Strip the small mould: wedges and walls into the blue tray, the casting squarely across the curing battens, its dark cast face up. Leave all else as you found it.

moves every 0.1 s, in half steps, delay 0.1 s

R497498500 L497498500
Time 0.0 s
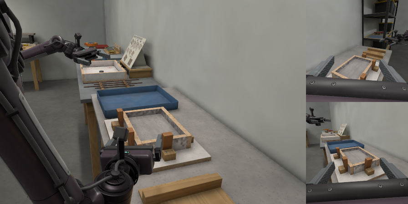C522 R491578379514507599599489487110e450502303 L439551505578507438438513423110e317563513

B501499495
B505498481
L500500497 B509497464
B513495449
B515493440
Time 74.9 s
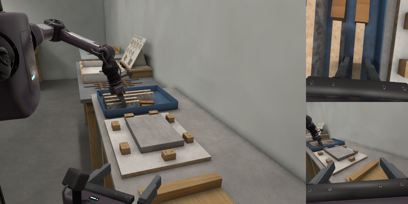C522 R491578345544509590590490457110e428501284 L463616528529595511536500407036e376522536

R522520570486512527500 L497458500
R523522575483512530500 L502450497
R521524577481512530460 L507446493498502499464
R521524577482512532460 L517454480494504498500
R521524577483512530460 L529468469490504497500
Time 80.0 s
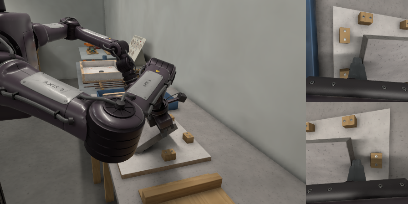C522 R512604429520591536540526412000e482546333 L488604495538591484524474407000e396519533

R444452509520496490500 L468452455493506478500
R443456508518496488500 L464456454495506479500
R439464506517496490500 L461464455495506479500
R435474505516494492500 L457474454496506482500
R432482503513494492500 L452482454496506485500
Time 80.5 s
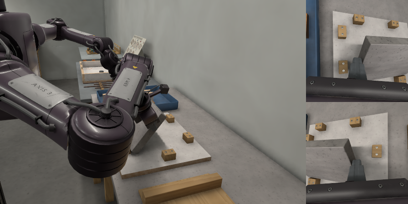C522 R502596426533584543544526414000e478545323 L479596491553584487519473405000e379520536

R433490501512494494500 L452490454494506488500
R436496503511494495500 L454496455494508491500
R443502504508494499500 L461502458496508492500
R451506507507494500500e489520487 L469506461496506492500
R457506509508494499500e487520488 L474506464495506494500
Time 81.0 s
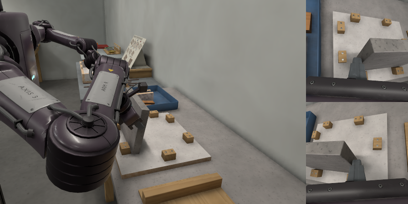C522 R490593422542578546548525416000e475545317 L467593488561578490515475404000e363524534

R467506506e487514483 L478506472493506495500
R482506502 L489506485
R493504495505496503500 L494504498
R504502488 L496502509496504499500
R507500483 L494500515
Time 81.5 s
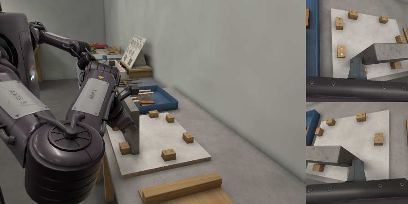C522 R486594420542576550550527418000e471547312 L463594487563576486512473405000e355525532

R501496488
hold
hold
hold
hold
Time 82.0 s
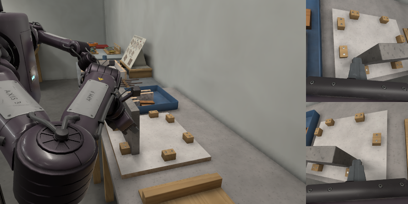C522 R487594418541576550550527418000e469546308 L462594488564576486512472405000e352526532

hold
R499492494501506506500 L493496507502502501500
R499486492500514510500 L486492517503504502500
R499478492501522516500 L479488527508504503500
R499472492500528520500e535478537 L472486536509506504500
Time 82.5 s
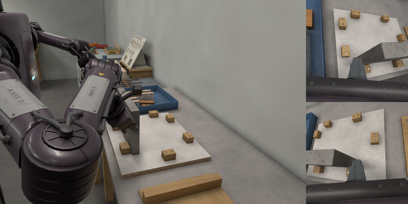C522 R487592417540578548543530415000e470546310 L461593491562577486510474404000e350526531

R500470490501530523500e535456537 L467484543510510507500
R500470490501530523500e531444529 L465482549511510508540
R500470490501530523500e525442523 L464482548511510508540e472514485
R500470490501530523500e519438521 L464482548511510508540
R498470489501530523500e513438517 L464480548511510508540
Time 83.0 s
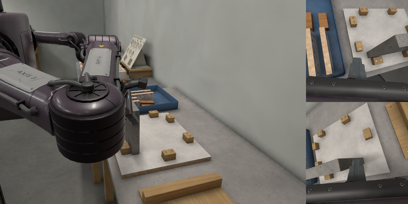C522 R487584415536585539510538408000e478534317 L452589504556582489503484401000e340528526

R498470489501530523500e511440513 L462480549511510508540
R499472492501530523500e505444513 L462482549513510507540
R498472496502530521500e502444514 L465482546513510507536
R496474499502530521500e501448516 L467484543511508508500
R495476504501530523540e502452518 L472486536510508507500
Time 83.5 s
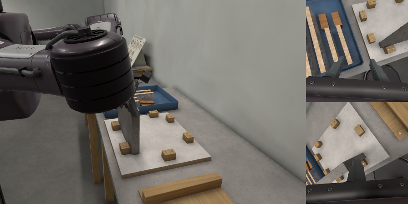C522 R487577414527591531476538411000e480518321 L442584518550586493494495400069e334530522

R493478510501528523540e501452523 L480488528507506505500
R491480516501530523540e500448524 L486492517505504503500
R490484525502530521540e500450532 L491494509
R487488532502530521540e501454540
R484492543501530523540e502456548
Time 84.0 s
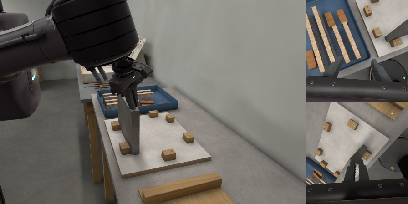C522 R485572419515595526444530423015e480504327 L438582524547588495490500400070e333530521

R484496550501530523540e505468558
R482500556502528521530
R481500558502528521500
R482498556502530521500
R482498556502530521500
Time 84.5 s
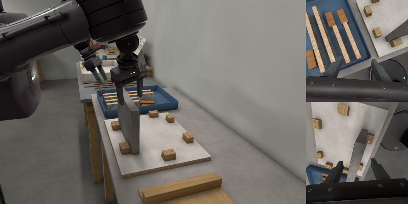C522 R481571434502597525420516443066e483498342 L439582524547588495490500400070e333530522

R481498558502530521500 L498498496
R482498553502528521500
R484498543503522517500
R489498529502516511500e500504527
R495498514501508506500
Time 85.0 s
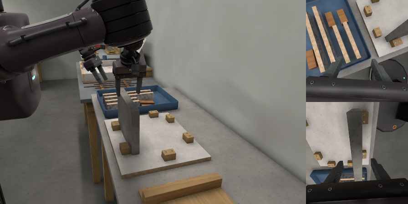C522 R477571449491596527406501465066e485501355 L438583524547588495490500400070e333530521

hold
hold
R498500496
hold
L500498497
R498498496
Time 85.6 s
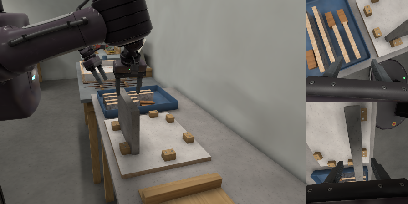C522 R477571450490596527406500467066e485501357 L439582524547588495490500400070e333530521

hold
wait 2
R496514502
R495532507
R492546511
R492552514
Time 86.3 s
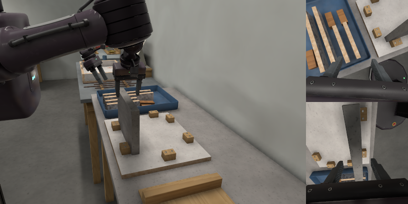C522 R477575451490596527406500467066e485503358 L439582524547588495490500400070e333530522

R493552513
R492546511
R494538508
R495532507
R496516502
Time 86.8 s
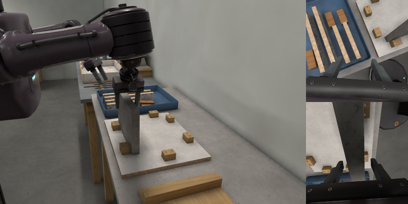C522 R475588455490596527406500467066e487510363 L439582524547588495490500400070e333530522

R498504499
hold
R498498496502502501460
R498498496502502501460
R500498497500500500460
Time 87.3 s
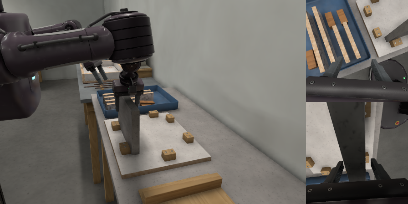C522 R475590456490596528405500467066e487512363 L439582524547588495490500400070e333530522

hold
hold
R498498499501500498460
R498498496501500498461e499494502
Re499494502
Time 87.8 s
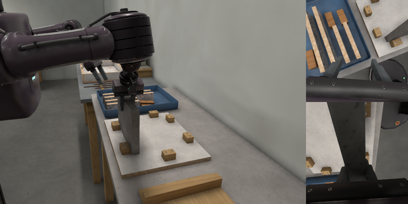C522 R475590456490596528406500467030e487511363 L439582524547588495490500400070e333530522

R500498497500500500500
hold
R498498496501500498500
R492496494503500492500
R486494492507500483500
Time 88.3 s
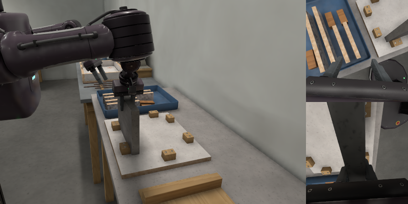C522 R475590456491596528406501467030e487511363 L439582524547588495490500400070e333530522

R480492490510500473500
R478492489513500465500
R480494490515500462500
R481498492513500460500
R484500491515500459500e490480535
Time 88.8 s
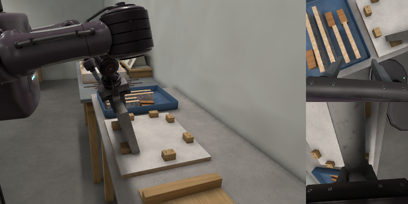C522 R468590453515592537409528468030e487509362 L438582524547588495490500400070e333530522

R487502493515502459500e487478545
R500498497513502465500
R515488503509502474500
R530472509507502480500
R541456512
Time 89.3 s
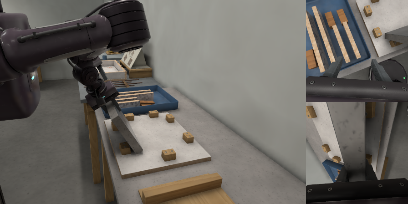C522 R465593452535582544418550472030e485507369 L439583524547588495490500400070e333530522

R546436515505502486500
R541424515
R543432494
R547430465
R553446437e500486417
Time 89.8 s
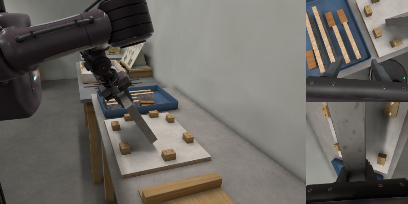C522 R478583454537581545420553471030e485503362 L439583524547588495490500400070e333531521

R556466422e497500407
R554484414e491508395
R554484414503502492500e481510396
R552480417e473512400
R549480417503502490500e467516402
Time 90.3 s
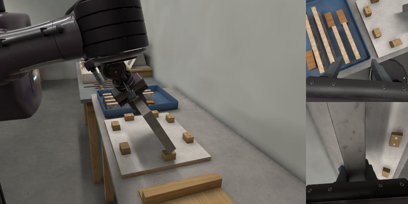C522 R493580432538581545420553472030e483505334 L439582523547588495490500400070e333530521

R549480417e460520405
R552480417504502491500e450518405
R552480414504502488500e443520410
R552480414503504485500e441522421
R551478418
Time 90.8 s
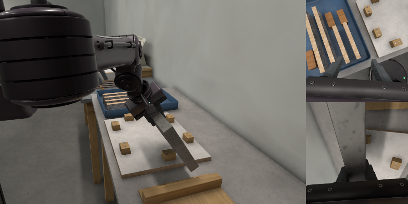C522 R507581410539580545421555472030e471511307 L439582524547588495490500400070e333530521

R550478420
R550478420504502491500
R551478418
R553476420504504488500
R551476421
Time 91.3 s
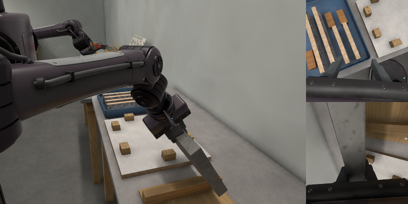C522 R522582387540580545421555472030e456518292 L439582523547588495490500400070e333531521

R551476421
R551474426
R543472437504502488500
R530472455
R512472479
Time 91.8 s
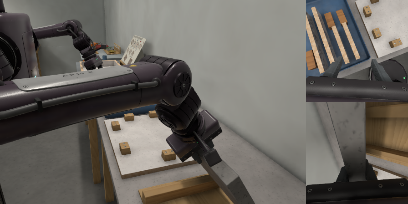C522 R535582366541579545422556473030e448522287 L439582523546588495490500400070e333531521

hold
hold
R490484507506498485500
R489502502508500479500
R483512496509500477500
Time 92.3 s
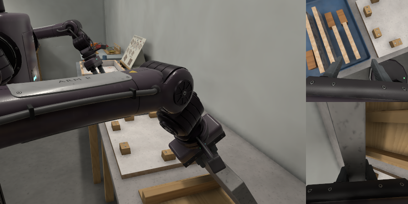C522 R536584365544577546424559474030e446523287 L439582523547588495490500400070e333531521

R482508494509500477500
R482502497509500474500
R480508498509500474500
R478514497508500471500
R475518497510500468500e465514490 Le508498503
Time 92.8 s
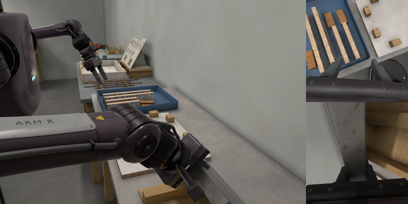C522 R531592363557564551436574479030e435527282 L439582523547588495490500400070e333530521

R473522496510500468500e466508493
R475522494510500468500e482500497
R476524495510500468500e523492506
R478524497509500470500
R481522499510500473500
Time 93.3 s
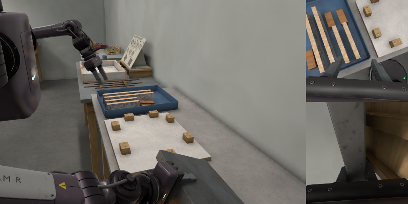C522 R525601361574536556465593488030e430527281 L439582523546588495490500400070e333530522

R486524500507500476500
R487520501508500479500
R489516502507500480500e547528527
R492510501505500486500e526532519
R492512501503498492540
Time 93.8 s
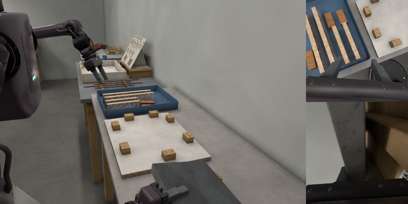C522 R522608360580513558487599496030e449533289 L439582523547588495490500400070e333530521

R493504503501498498540
R493500503500498503540
R495496504499498504540
R495496504498498506540
R494494501499500504533
